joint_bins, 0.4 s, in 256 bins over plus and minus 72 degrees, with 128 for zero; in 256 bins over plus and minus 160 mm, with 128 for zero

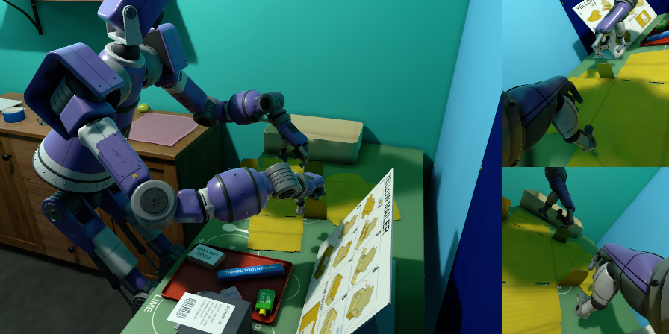R joints 73 25 -49 78 81 -48 -42, 593 -2 842, 15 29 -94, 39 86 33, 34, tips 16 13 109, 15 80 111, 6 44 74, -10 40 66. L joints 42 38 -12 110 52 -69 -5, 514 208 845, 5 -12 -99, -87 48 -10, 33, tips 15 -14 110, 15 -80 111, 6 -44 74, -10 -40 66. Torso joints 413. Base. Camera 679 -955 1461, -23 85 -47, 97 25 -2

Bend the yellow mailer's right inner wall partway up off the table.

125 138 127 128 137 111 109 90 128 128 128 128 128 128 128 128 128 128 128 128 124 125 122 129 119 125 136 89 128 128 128 128 128 128 128 128 128 128 128 128 128 128 128 128
